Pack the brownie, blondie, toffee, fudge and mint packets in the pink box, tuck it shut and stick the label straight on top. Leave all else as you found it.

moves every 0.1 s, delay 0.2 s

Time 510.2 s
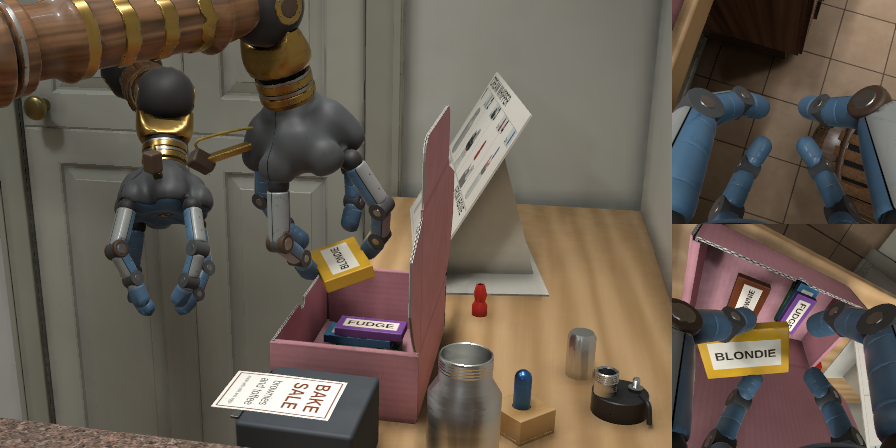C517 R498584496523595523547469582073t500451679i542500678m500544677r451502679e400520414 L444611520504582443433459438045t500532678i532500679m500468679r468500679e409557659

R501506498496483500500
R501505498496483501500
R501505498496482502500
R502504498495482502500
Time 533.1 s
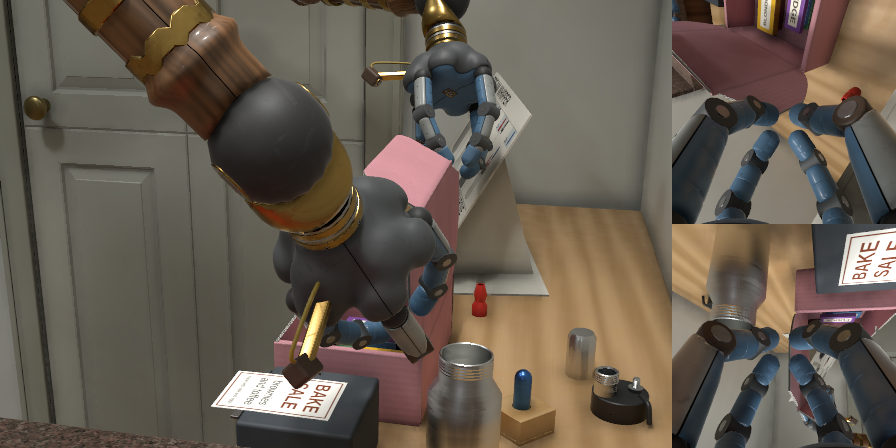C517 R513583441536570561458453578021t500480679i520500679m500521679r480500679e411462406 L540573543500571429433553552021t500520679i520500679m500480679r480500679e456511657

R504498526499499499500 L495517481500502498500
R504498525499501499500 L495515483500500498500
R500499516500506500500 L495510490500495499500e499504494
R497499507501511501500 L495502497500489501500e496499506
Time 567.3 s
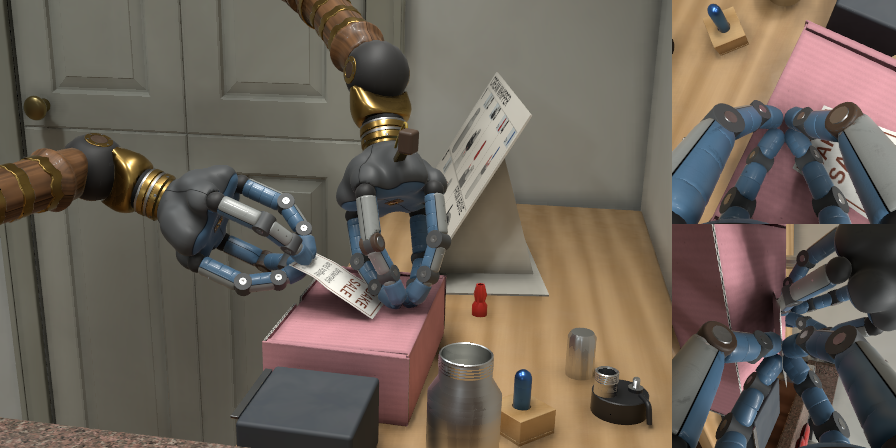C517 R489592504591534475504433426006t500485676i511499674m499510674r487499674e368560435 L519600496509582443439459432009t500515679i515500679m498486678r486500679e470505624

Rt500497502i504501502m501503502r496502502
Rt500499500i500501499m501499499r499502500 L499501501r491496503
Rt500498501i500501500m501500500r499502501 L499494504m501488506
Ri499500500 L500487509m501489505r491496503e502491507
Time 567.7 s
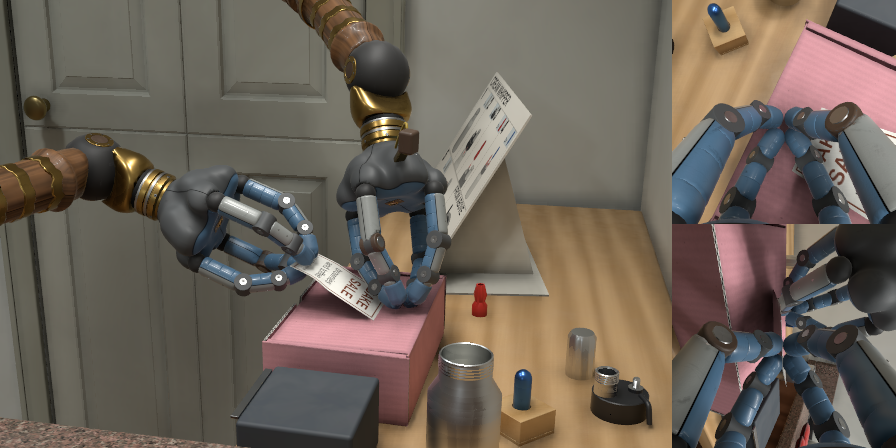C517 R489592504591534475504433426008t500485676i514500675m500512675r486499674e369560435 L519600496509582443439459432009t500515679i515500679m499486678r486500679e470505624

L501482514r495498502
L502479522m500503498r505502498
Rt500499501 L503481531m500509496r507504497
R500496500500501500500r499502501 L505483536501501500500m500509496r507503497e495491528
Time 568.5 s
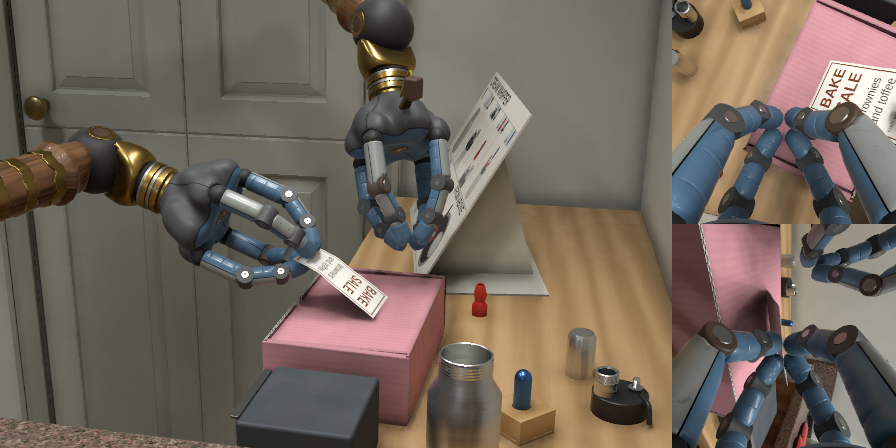C517 R490590504590534474503433425009t500484676i514500676m500512676r486500675e369560435 L522587516509582444439460432011t500515679i515500679m500484679r484499679e469496642

R516495495
R517498494t500500501
R515499494t500501500i498500499m500498499r501502500
R510499496i497500498m500496498r502502499
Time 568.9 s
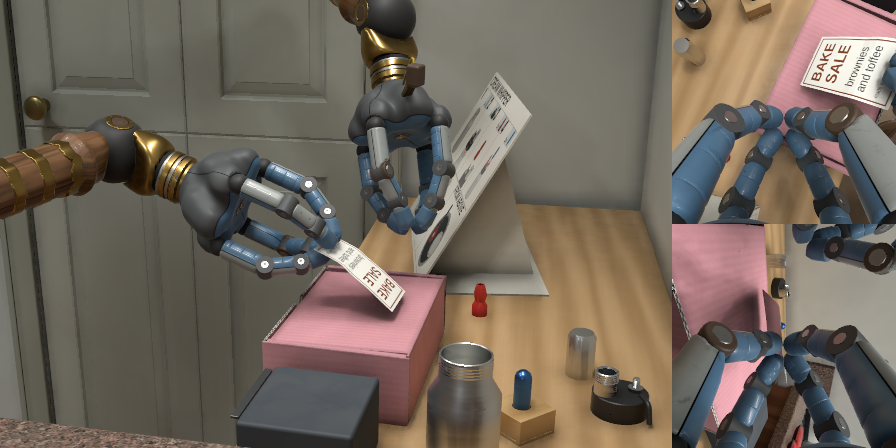C517 R497587502590534473503433426009t500484676i513500676m500512676r486500675e372559436 L523585521509582444439460432010t500515679i515500679m500485679r485500679e467495647

Rt500502498i495500497m500495497r504501498
hold
R499499500t500503499m500495498r504501498
hold
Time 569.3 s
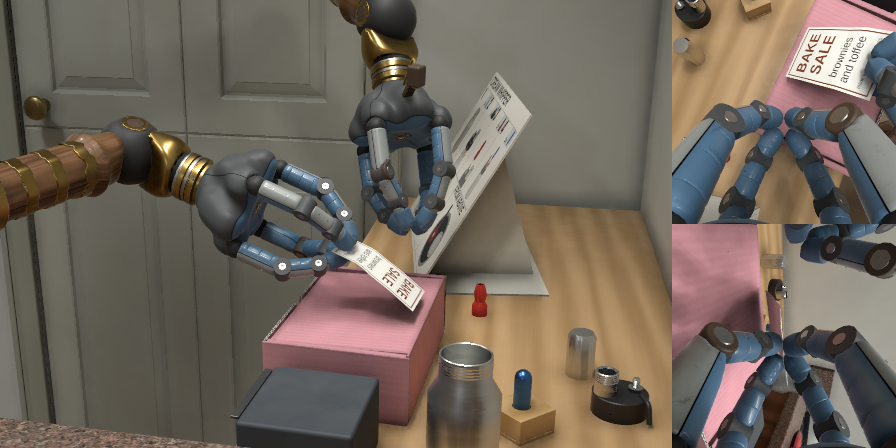C517 R501587500590534473503433426008t500485676i512499675m500512676r486501675e373559437 L523585521509582444439460432010t500515679i515500679m500485679r485500679e467495647

R499502500 L499501496
R499507499i496501499r504501498e502500501 L497503488
R498510499r505501498e501500501 L495505477
R496511500501500500500e499501502 L493508467500500500500
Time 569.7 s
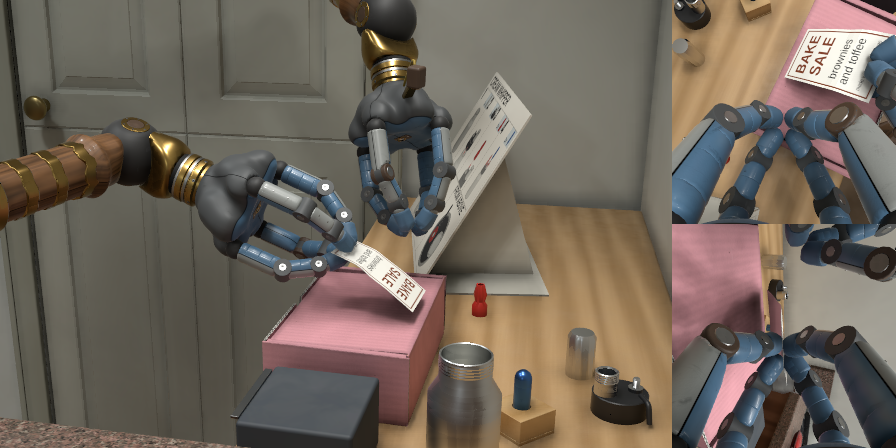C517 R501587501590534473503433425006t500485677i512499675m500511676r486501675e373559437 L523586521509582444439460432010t500515679i515500679m500485679r485500679e467495647

R494512501m500494497e498502503 L492510463
R492511502i496501498 L492512463
R492510502 L492515469e504511470
R493510502 L492518478e501512477
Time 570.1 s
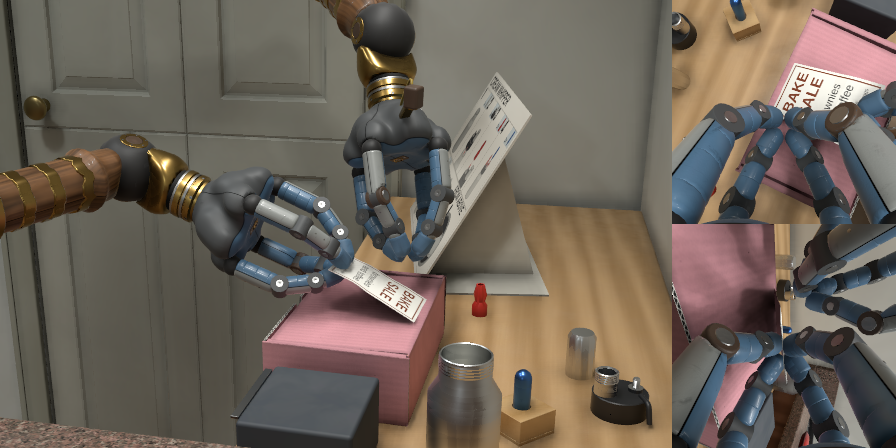C517 R499593501590534473503434425006t500485677i511499676m500511676r487501675e373560437 L521590506508582444439460432010t500515679i515500679m500485679r485500679e470498636

R494507502 L494517487e499513483
L495514493499500500500e498511489
L497512498
L498509499
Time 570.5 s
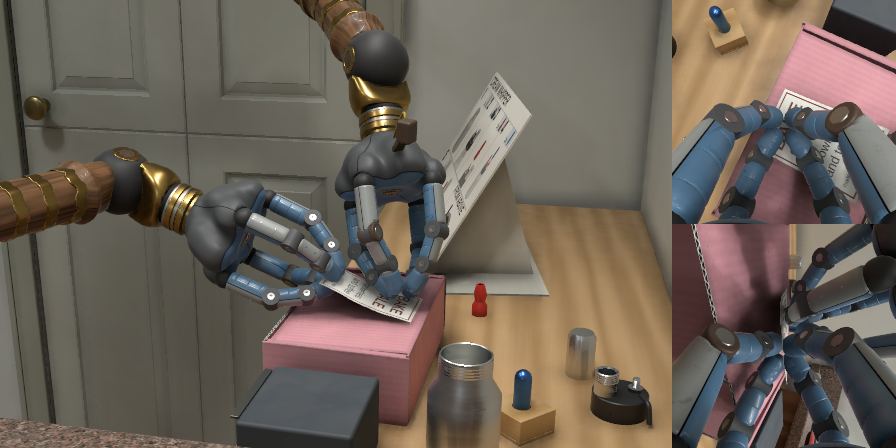C517 R497597502590534474503434425006t500485677i511499676m500511676r487501675e371561438 L518598497508582444439460432010t500515679i515500679m500485679r485500679e471502626

L498506500
L498505500
Lm498496502r497498502
Rr505501497 Lm498495503r496497503
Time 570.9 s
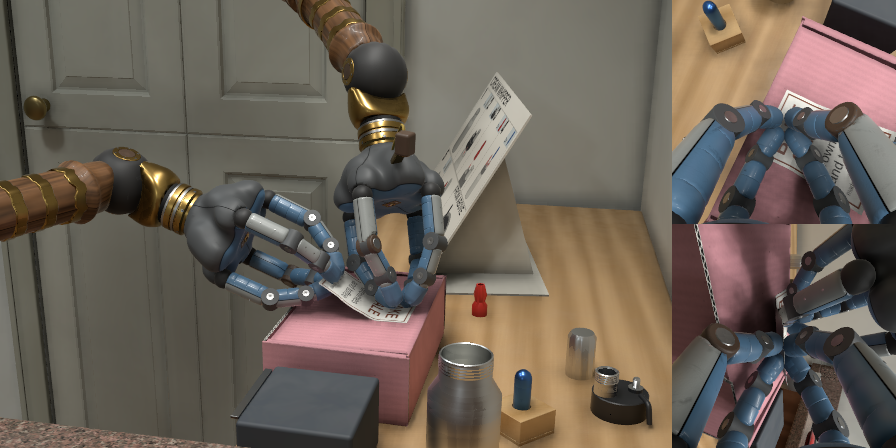C517 R497597502590534473503434425006t500485677i512500676m500511676r487500676e371561438 L518600497508582443439459432006t500515679i515500679m502488677r488502677e470504625

Rt500503498i495500497 Lm497494503
Rt500501500i497500499m500497499r503501499 Lm497493503r495496503
R500498500t500499500i500500501m501500500r500500501 Lr494496503
R500497500i501500500m500501500r499500500 Lm496492504r493496504
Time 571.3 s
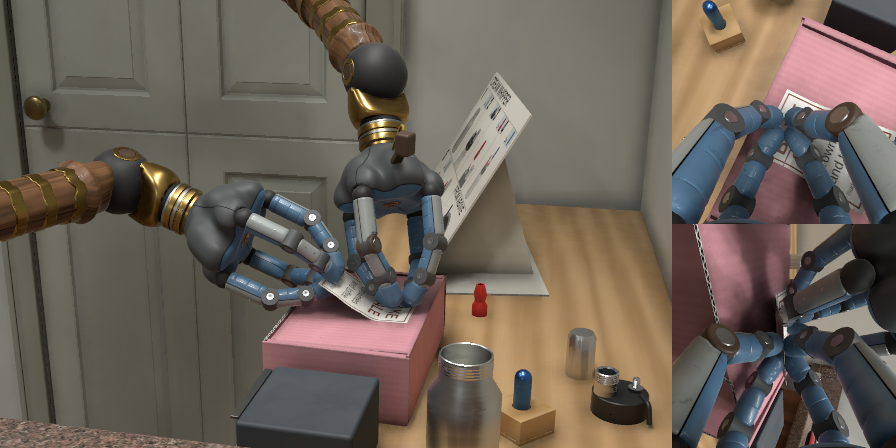C517 R497597502590534473503434425006t500486676i512500676m500511676r487500675e371561438 L518600497508582443439459432007t500515679i515500679m502489677r488502677e470505625

R500497499t500498500i502500500m500502500r498500500 Lr493496504
R501496500t500497500i502500499m500502500r497501500 Lm496492504r492496504
R501495500t500496500i503500500m500503500r496501500 Lm496491504
R500496500t500488501i511500501m500512501r487501502 Lm496491505r491495505
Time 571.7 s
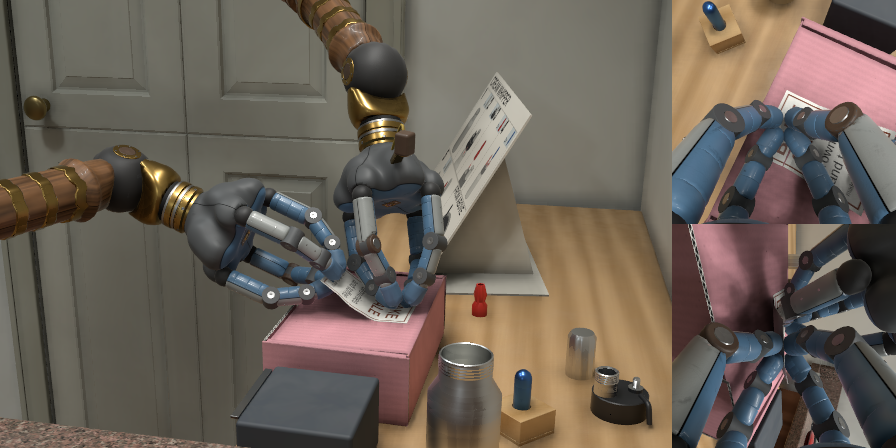C517 R497596501590534473503434425009t500484677i513499676m500513677r486499676e371561438 L518600496508582443439459432007t500515679i515500679m501488677r488501678e470505625

R499497500t500485502i512500502m500513501r483502503 Lm495490505
Rt500486502i511500502m500511502r484501503 Lr490495505
Rt500489503m500507502r494500502
R500499500i504501501r501500501 Lm495490505r490496505
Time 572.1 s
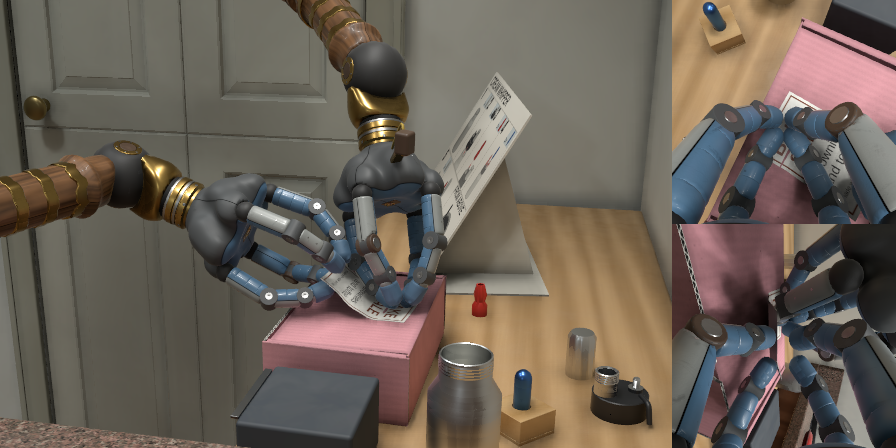C517 R498595501590534473503434425030t500473677i523499677m500523677r473500677e371560438 L518600496509582443439459432008t500515679i515500679m501487678r488500678e470505625

Rt500500501i497501499m500497499r504500499 Lr489496505
Rt500507498i491500497m500490496r509500496
Rt500511495i485500493m500485493r513500493 Lm495489506r488497505
hold
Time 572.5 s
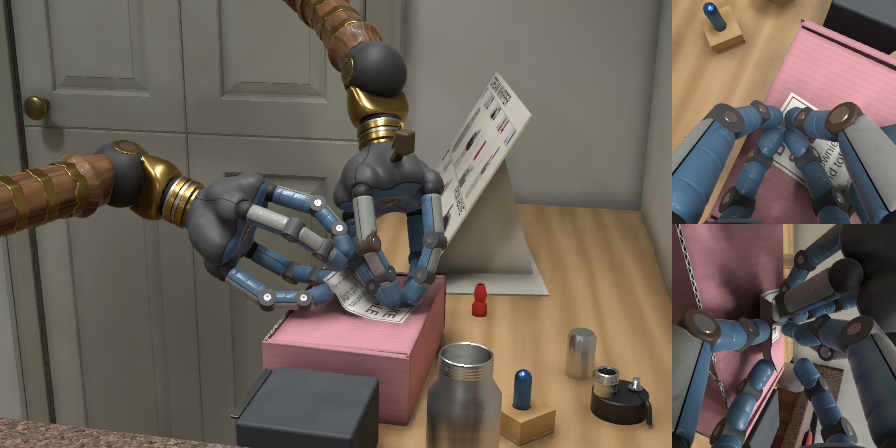C517 R498594501590534474503434425038t500468679i526500678m500526678r471500678e371560438 L518600496509582443439459432008t500515679i515500679m500487678r487500678e470505625

R499500498t500505498i497500499m500497499r503500499 Lm495488506
R497499496t500504499 Lr488496505
R496499494t500504499i502500502m500502501r499500501 Lm496486506
R496499492m500501501 Lr488496505
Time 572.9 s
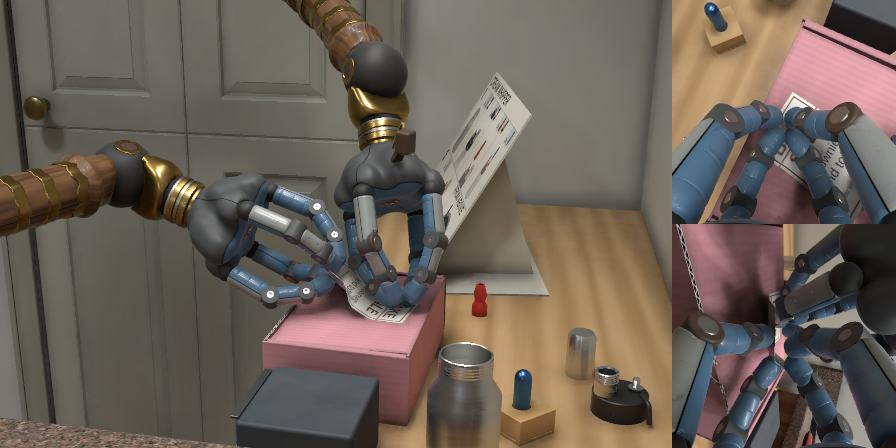C517 R498595502590534474503434425022t500473677i514500673m500514673r481500674e371560438 L518600497509582443439459432007t500515679i515500679m500488678r487500678e470505625

R496499493t500497502i512500505m500513505r492500505 Lr488496505
R497500496t500495503 Lm496485505
R498500498i511500504 Lr488496505
hold
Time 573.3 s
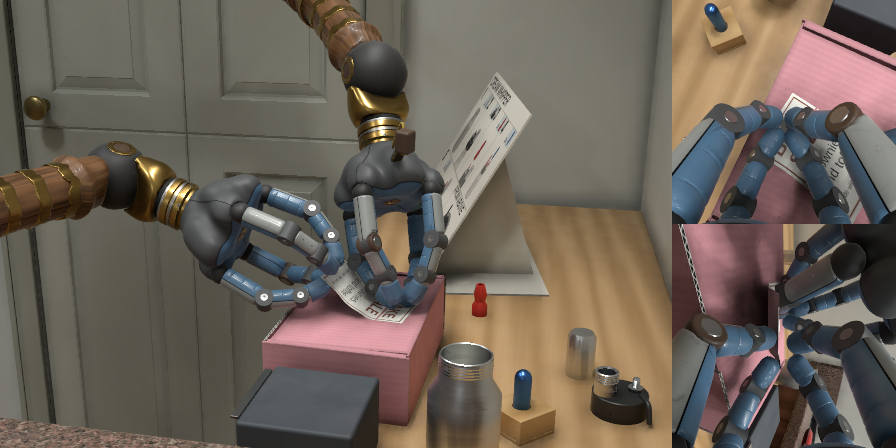C517 R496594499590534474503434425027t500474677i520500676m500521676r477500677e370560436 L518600496509582443439459432008t500515679i515500679m499487679r486500678e470504625

Lm497486506
L499500500500500500500m497486506r487497505
Lr487498506
Lm498487506
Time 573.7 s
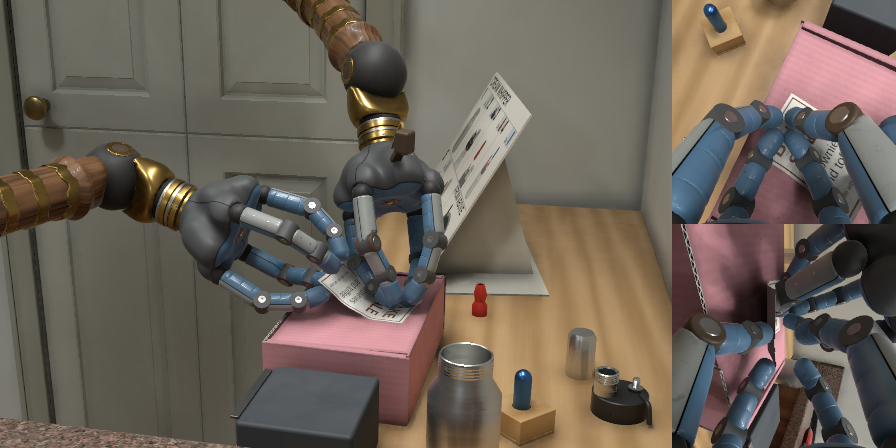C517 R496595499590534474503434425037t500472679i528500679m500528679r472500679e369560435 L518600496509582443439459432010t500515679i515500679m499485678r486499678e470504625

hold
Lm499489505r491500504
L499503501m500490505
Lr492500504
Lm500491504r493500503
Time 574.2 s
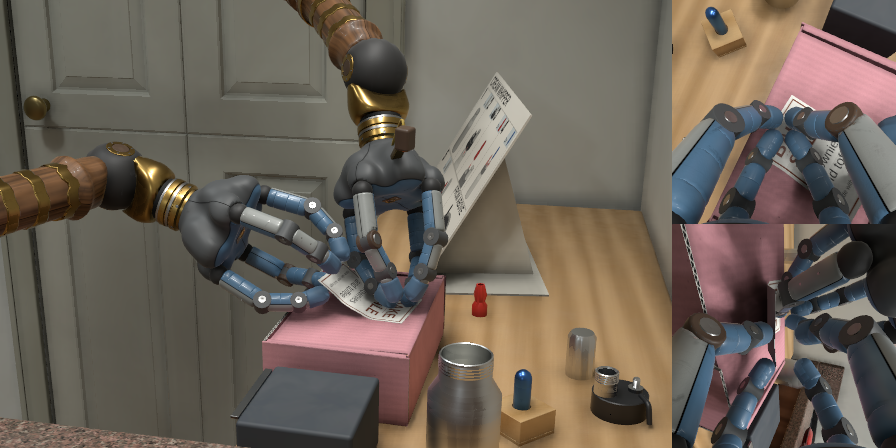C517 R496594499590534474503434425037t500472679i528500679m500528679r472500679e369560435 L518599496509581443439459432012t500515679i515500679m498483680r483498680e470504625

Lm501491504r493500503
Lr494501503
hold
Lm501492503r495501502
R499499501t500501500i499500500r501500500
R500499504500502500500t500504499i494500498m500495498r506500498 Lr496500502
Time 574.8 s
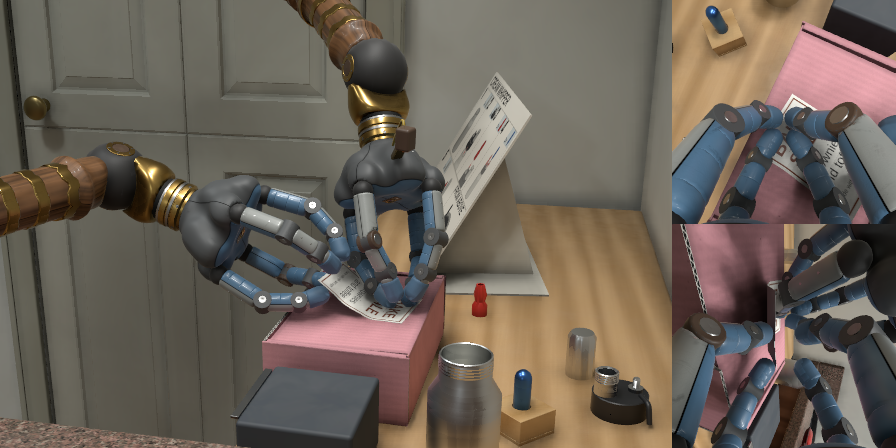C517 R496595499590534474503434425037t500472679i528500679m500528679r472500679e369560435 L518599496509581443439459432012t500515679i515500679m499484680r483500680e470504625

R502500507500503500500t500504500i496500500m500497500r504500500 Lm501493503
R502501509500504500500t500505500i495500500m500495500r505500500 Lr496500502
R501501508499504500500t500504501i496500501r504500501 Lr497500502
R500501504t500505500i495500500m500496500r505500500 Lm500494503
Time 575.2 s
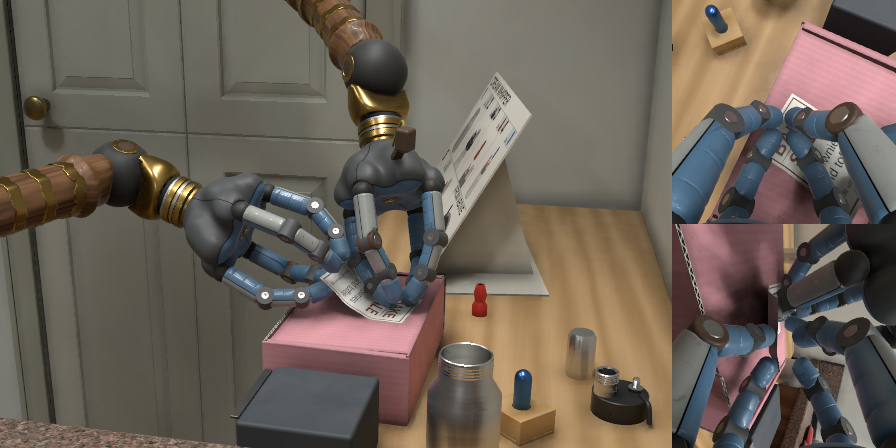C517 R497595501589535471501434425031t500475679i524500679m500525678r476500679e370561438 L518599496509582443439459432012t500515679i515500679m500484680r483500680e470504625

R500501501t500505500i495500500m500495500r506500500
R499502500t500506500i494500500m500495500r506500500 Lr497499501
R499503500t500505500i494500500m500495500r506500500 Lm499495503r498499501
R499503500t500505500i494500500m500495500r506500500 Lm499495502
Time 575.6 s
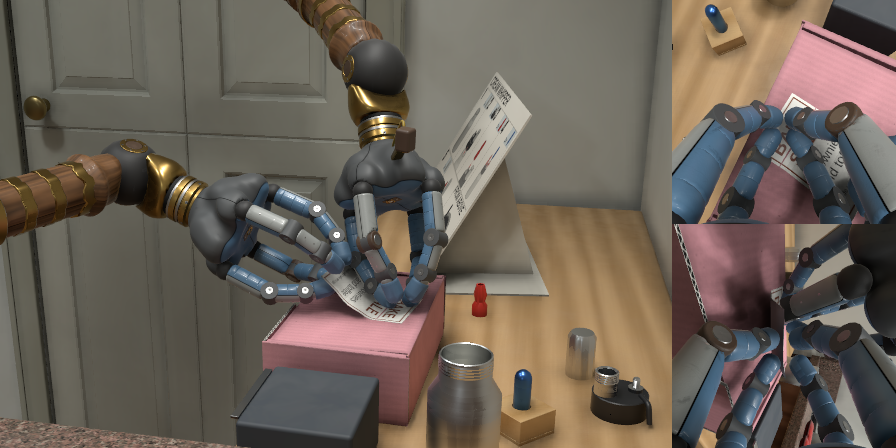C517 R497595502588534468499433425021t500481679i519500679m500521679r481500679e371563443 L518599496509582443439459432012t500515679i515500679m501484680r484501680e470504625

Rt500506500i494500500m500495500r506500500
Rt500505500i494500499m500495500r506500499 Lm499495502r499498500
Rt500506500m500494500r502500499 Lm498496502
R499500499t500502499m500498499r504499498 Lr499498500
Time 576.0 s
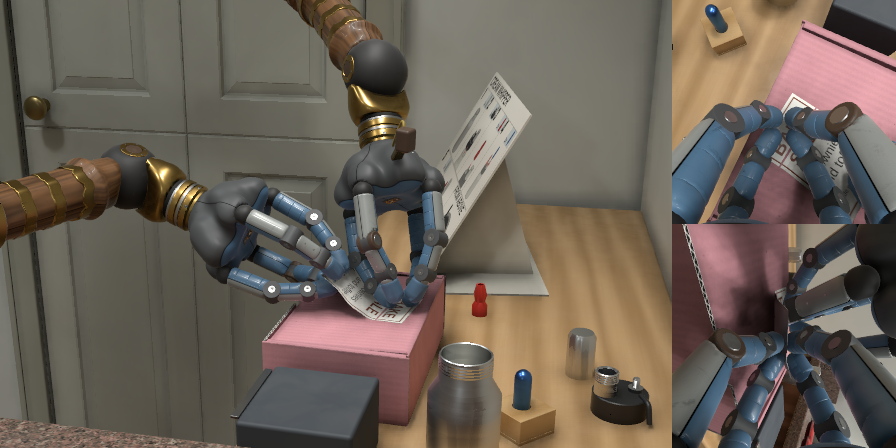C517 R497596502588534468499433425009t500487680i514500680m500516679r487501680e371563443 L518599496509582443439459432011t500515679i515500679m501484679r484501680e470504625

Rt500505497i492499496m499494497r509499496
Rt500507495i488499493m499491494r513499493 Lm498497502r499499500
hold
Rt500505497i491499495m499495496r509499495
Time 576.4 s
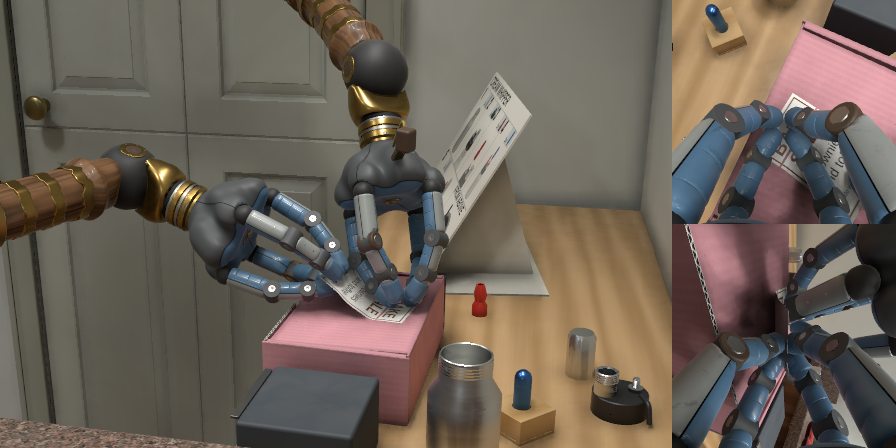C517 R497597502588534468499433425005t500489680i512501680m500514679r488500680e371563443 L518599496509582443439459432011t500515679i515500679m501484679r484500679e470504625

Ri493499496m499496497 Lr499499501
hold
Lm498497501
Ri492499496
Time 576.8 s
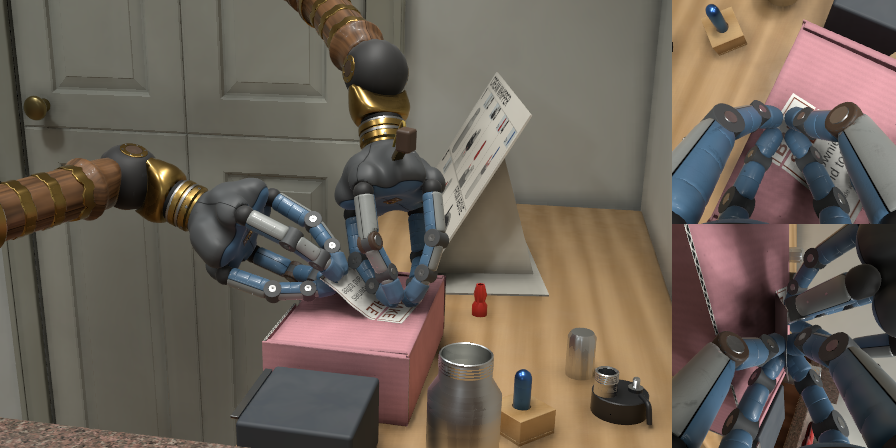C517 R497597502588534468499433425005t500489679i512501679m500513678r489500680e371563443 L518599496509582443439459432010t500515679i515500679m500485679r485500679e470504625

hold
Rr508499496
hold
Lm497497501
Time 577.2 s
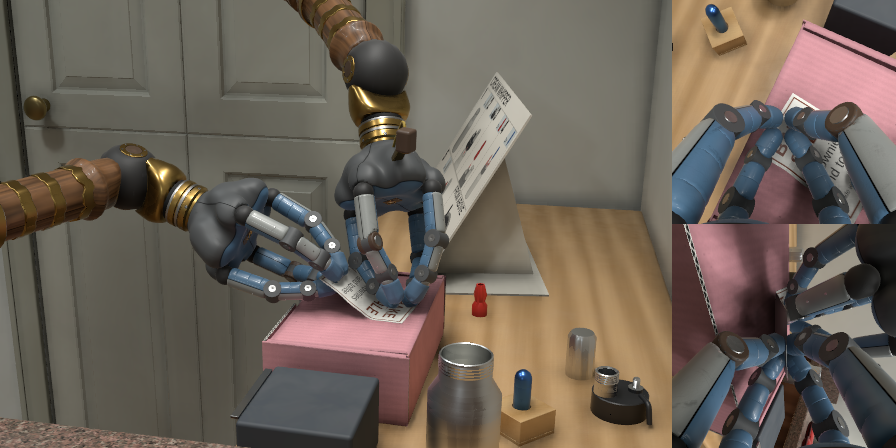C517 R497597502588534468499433425005t500489679i512501679m500513678r489501680e371563443 L518599496509582443439459432010t500515679i515500679m500485679r485500679e470504625

hold
R499499499500499500500
R498499497500497500500 Lm497498501
R498499496500496499500 Lm497498502
R498499494500495499500t500506496i492498495r509500495 Lm498498502
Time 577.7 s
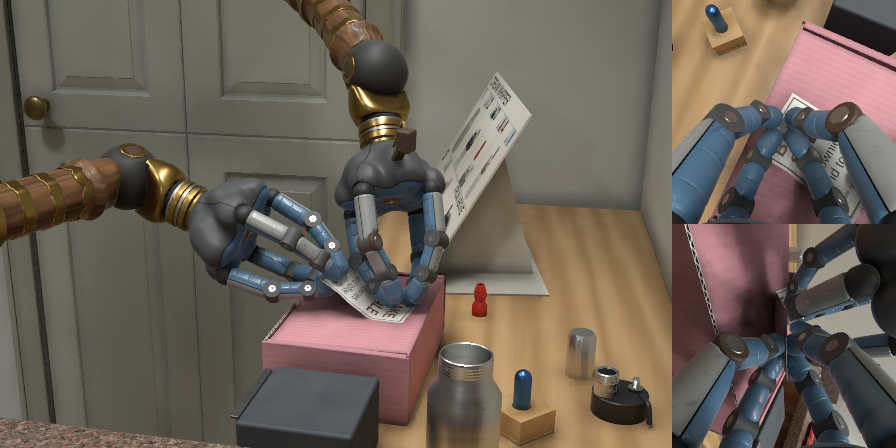C517 R497597502588535468499433425005t500489679i512501679m500513678r489500680e371563443 L518599496509582443439459432011t500515679i515500679m500485679r486500679e470504625

R498499494500494500500i491498495m499495498r510500495
R498499493500494500500t500507496i490498494m499494497r511500494
R498500495500494500500
R498500497500495500500t500506497i491499495m499495497r510499494
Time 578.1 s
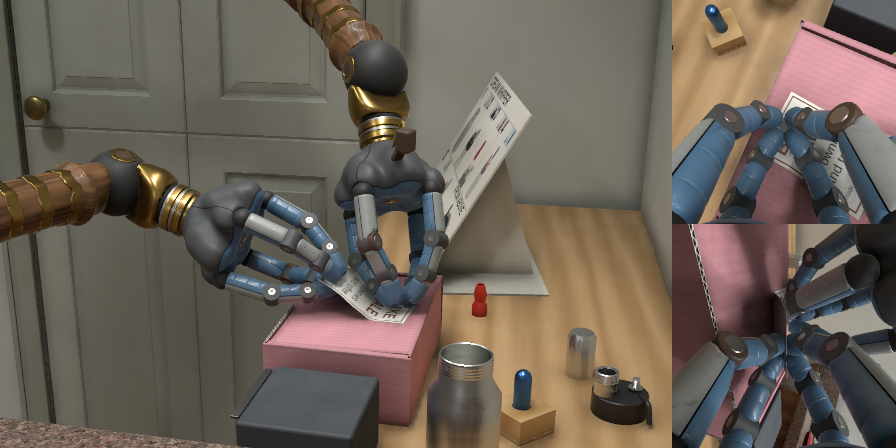C517 R497596500591534475505433426005t500489679i512500679m500513678r489500679e369560436 L518599496509582443439459432009t500515679i515500679m499486679r486500679e470504625

R499499498500497500500t500505498i493499497m499497499r508499496 Lm499496502
Lr498500500
Ri492499496
Rt500505497 Lm500496502
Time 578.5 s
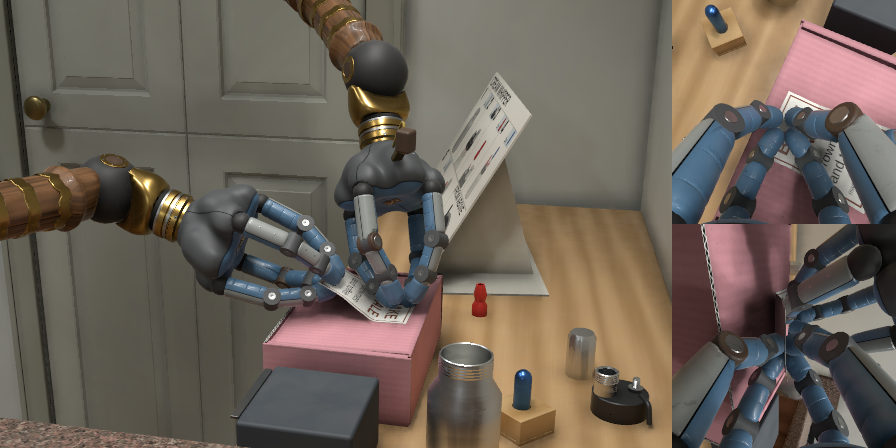C517 R496597499592534482510434426004t500489679i512500679m500513678r489500679e368557430 L518600496509582443439459432009t500515679i515500679m499486679r486500679e470504625

Ri492498495r509499495 Lr497500501
Rm499496498 L498502501
R500500500t500506497 L498504501m500495502
Rr509500495 L499506500r497500502
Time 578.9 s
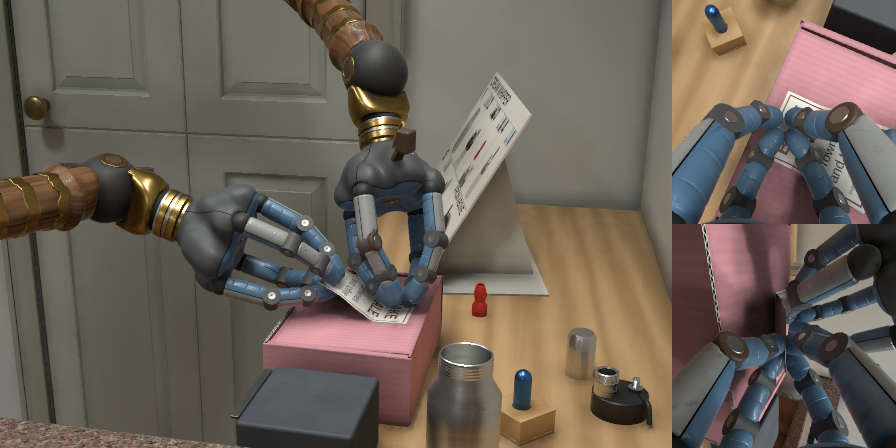C517 R496597499592534482510434426004t500489679i512500680m500513678r489500680e368557430 L518600496509582443439459432009t500515679i515500679m499486679r486500678e470504625

R501500500i490498495r510500495 L499507500
R501501500m499496497 L498508500m499493503
Rt500507496m499495497r511500494 L498508499m498492504r495497503
Ri490498494 L498508499m497491505r493497504
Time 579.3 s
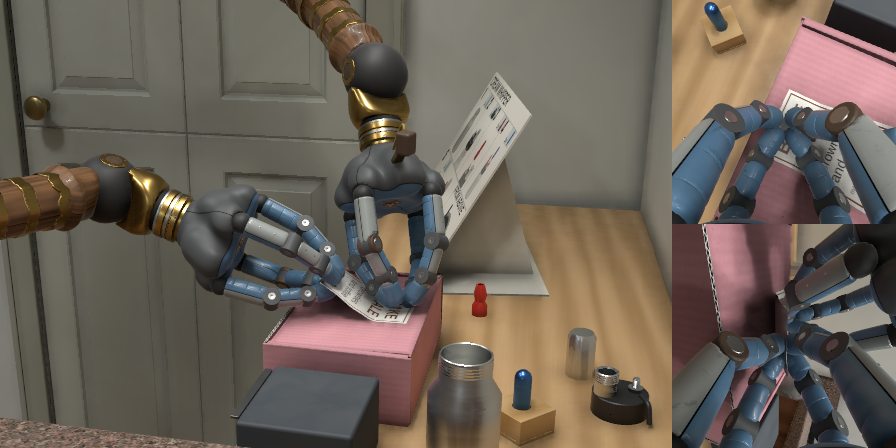C517 R496597499592534482510433426004t500489679i512500679m500513678r489500680e369557430 L518600497509582443439459432007t500515679i515500679m501488677r487502677e470505625

R501500500t500506497i491498495r510499495 Lm496490505r492496504
Rt500503499i496499498m500498499r504500498 Lm496489506r491495505
R500499500t500499500i501500500m500501500r499500500e504497498 Lm495488506
R499498500t500498500 Lr490494505
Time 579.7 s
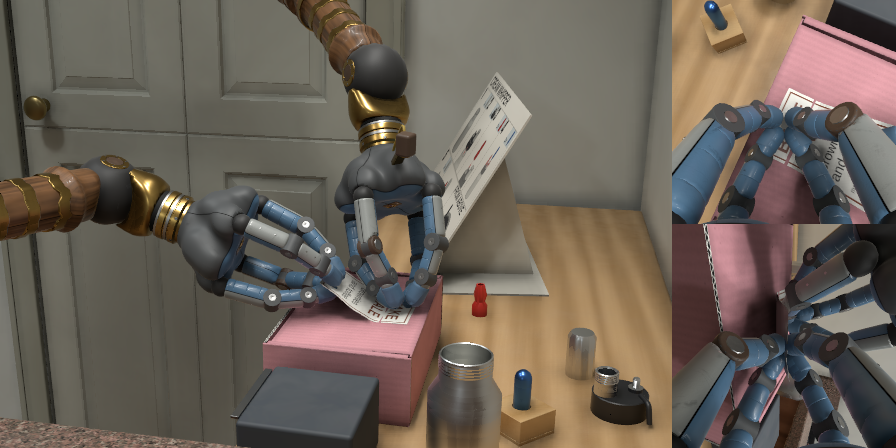C517 R496597499592534482510433426004t500489679i512501679m500513678r489501680e369557431 L518601497509582443439459432006t500515679i516500679m502489677r489503677e470506625

R498497501t500500499i499500500m500499500r501500500 Lm494487506r489494505
R495496502t500499500i500499500m500500499r500501500 Lm494486507r489493505
R493495503i501500500m500501500r499501500 Lr488493505
R490494503t500494499i507500499m500507500r491502499 Lm494485508r488492506
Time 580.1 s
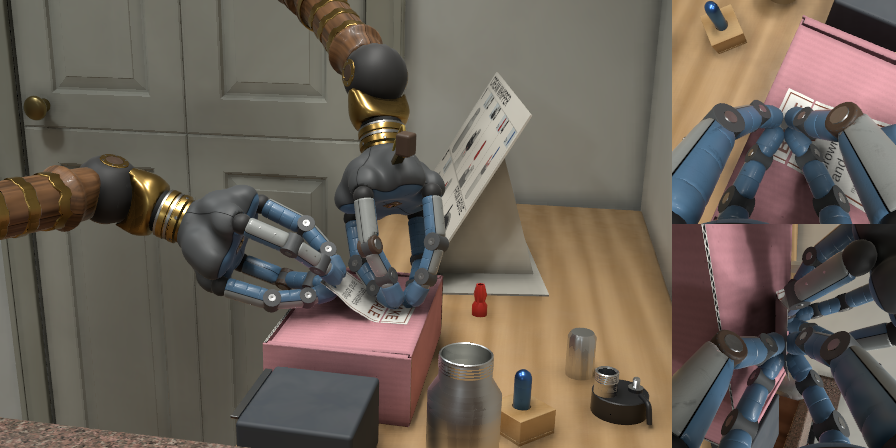C517 R496597499592534481510433426007t500488679i513501680m501514679r488500680e369556430 L518601497509581443439459432007t500515679i516500679m502489677r488502677e470505625

R488494504t500493499i505500500m500506501 Lm494484508r488492506
R486493504t500494498i505500499m500506500r491504498 Lm495482508r487492506
R486493504i502500500 Lr487492506
R485494504t500492499i506500499m500507500r486507500 Lm496481507r487491506
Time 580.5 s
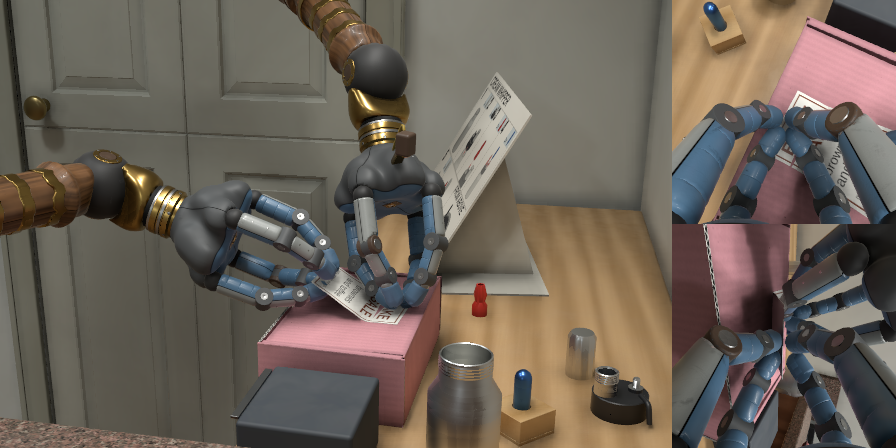C517 R494595499592534482510433426016t500483679i517500679m500518678r485495678e368556429 L518600496509581443439459432006t500515679i515500679m500489677r487502678e470505625

R485494504t500485499i511500500m500512500r479507501 Lm496481508r486490507
R489496503t500484500m500510500r482506502 Lm497480508
Rt500493498m500505501r495500502 Lm496480508r486490506
Rt500500498m500500501r503498502 Lm496480508
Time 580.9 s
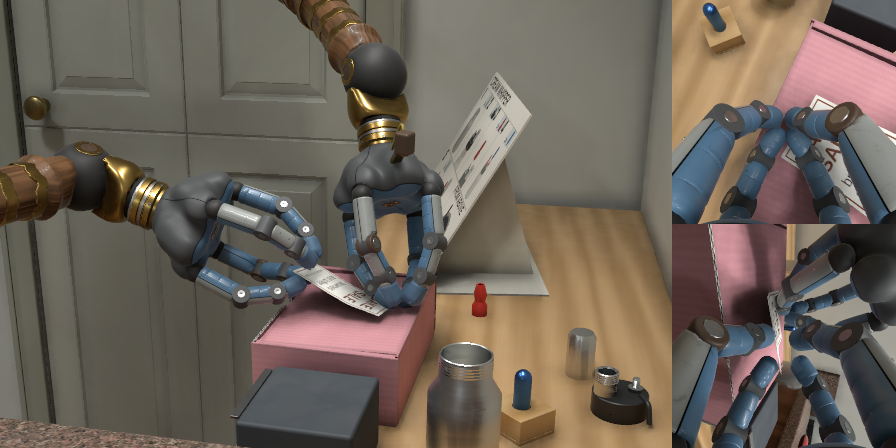C517 R489593500592534481509433426035t500470679i522500678m500525678r474501677e365556428 L518600496508581443439459432007t500515679i515500679m499488678r487502678e470505625

Rt500504498 Lm496479508
Rt500507498 Lr486489506
Rt500508498 Lm497478508
Rt500509498r501500500
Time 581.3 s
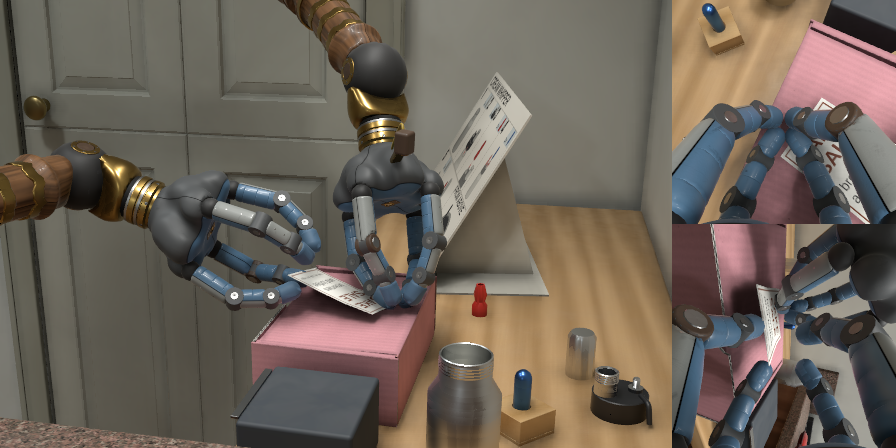C517 R488593500592533481509433426049t500461679i529500679m500530679r469500679e365557429 L518600496508581442439458433008t500515679i515500679m499488678r486501678e470506625

R499499503501500501500t500508499 Lm497478509r485489506
R501500503501501501500t500507499 Lm497478509r485489506
R503502502500502500500t500505499 Lm497477509
R504502502500502500500t500503500 Lr485489506
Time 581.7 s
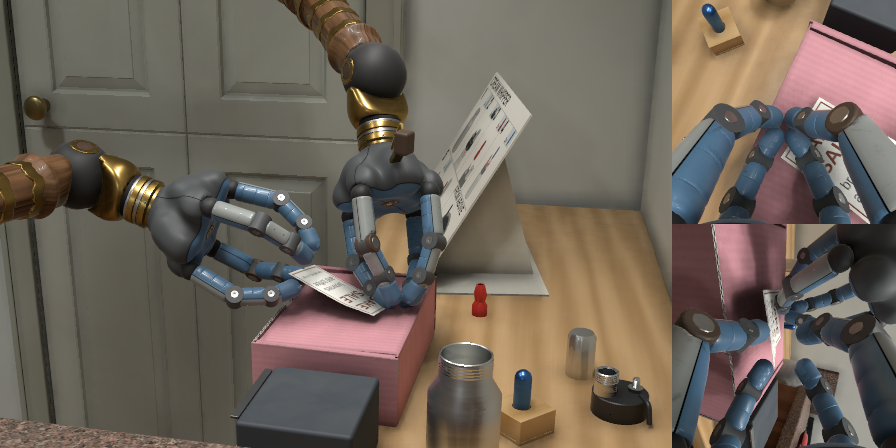C517 R488593501592534481509433426041t500469678i529500679m500529679r470500679e365557429 L517600496508581442439458433008t500515679i515500679m499487678r486501678e470506625

R506502501500503500500
R506502500500503500500e506504509 Lr484488506
R503502501500502500500t500499501 Lm498476509
Lm498476510r484488507
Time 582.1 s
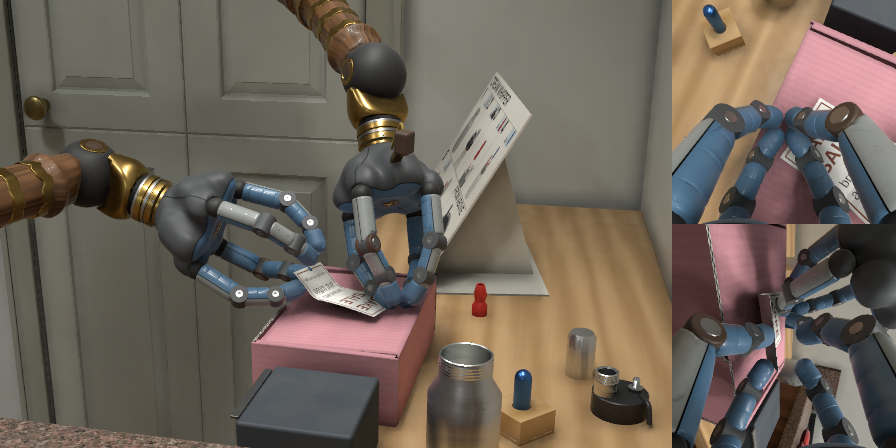C517 R490593501591534477506433426036t500474678i529500679m500529679r471500679e366559433 L518600496509581442439458433008t500515679i515500679m499487678r486501678e470506625

Rt500498501
Rt500498500 Lm498475510
Rt500498500 Lr483488507
Rt500498500
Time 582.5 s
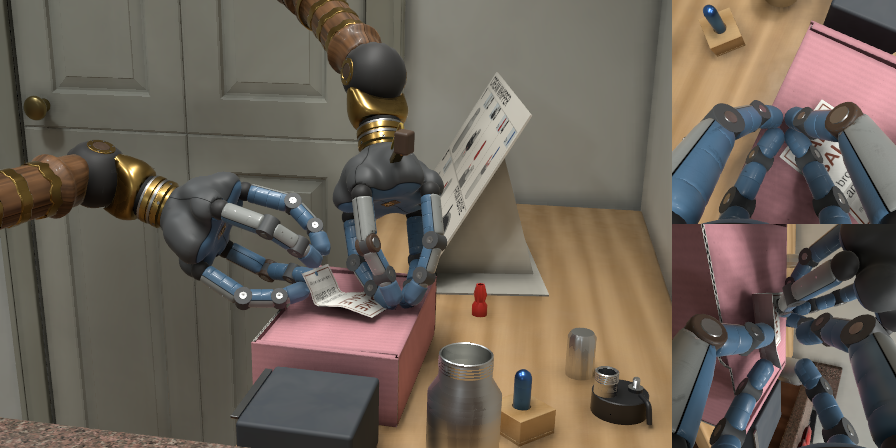C517 R490594502591534476505433425037t500473679i529500679m500529679r471500679e367560434 L518600496509581442439458433009t500515679i515500679m499486678r486500679e470506625

R501500500 Lm498475510
R502500500 Lm499474510
Lr482488506
hold
